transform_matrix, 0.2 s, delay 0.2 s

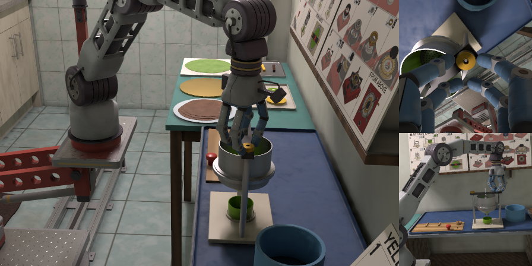R 752 -501 245, 0 0 -100, -62 -78 0, 28, tips 19 -21 146, 18 23 146, -18 10 143, -18 -11 142. Camera 695 -1388 675, -3 91 -42, 100 4 2
matrix: 0.783 -0.621 0.001 0.752 -0.621 -0.783 0.003 -0.501 -0.001 -0.003 -1.000 0.245; gripper: 0.028; thumb: 0.019 -0.021 0.146; index: 0.018 0.023 0.146; middle: -0.018 0.010 0.143; ring: -0.018 -0.011 0.142

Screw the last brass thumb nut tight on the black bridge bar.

matrix: 0.952 0.305 -0.002 0.749 0.305 -0.952 0.002 -0.517 -0.001 -0.002 -1.000 0.244; gripper: 0.029; thumb: 0.019 -0.023 0.147; index: 0.018 0.023 0.147; middle: -0.018 0.022 0.146; ring: -0.018 -0.021 0.146
